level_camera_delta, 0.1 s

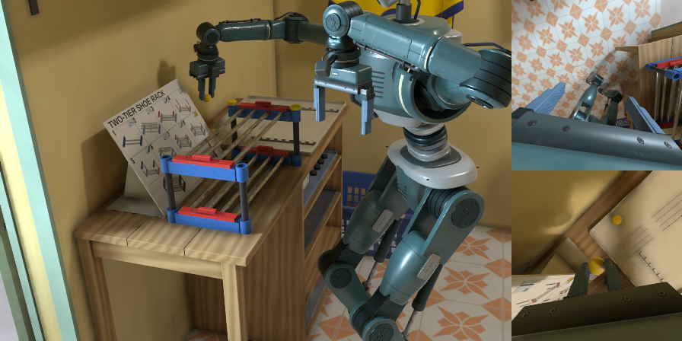R -192 589 1887, -12 98 13, 76 0 65, 28. L 157 432 1157, 1 100 0, -68 0 73, 110. Base. Camera 784, -2 42 91, 100 5 0

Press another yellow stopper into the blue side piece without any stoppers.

R509490450500490500492 L500500500 B500500500
